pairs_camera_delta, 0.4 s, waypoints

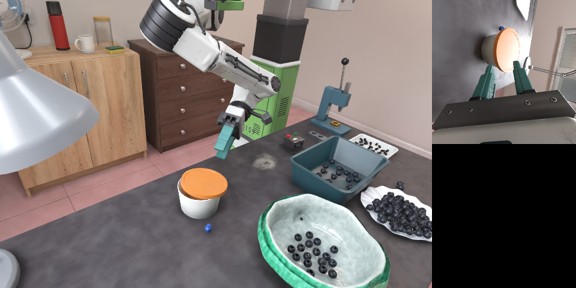R 14 18 732, -40 82 -42, -9 -49 -87, 35. Camera 509, 7 -85 -52

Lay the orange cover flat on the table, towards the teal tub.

position x=-17 y=+42 z=-9 rotation rx=+2.6 ry=+0.7 rz=-0.9
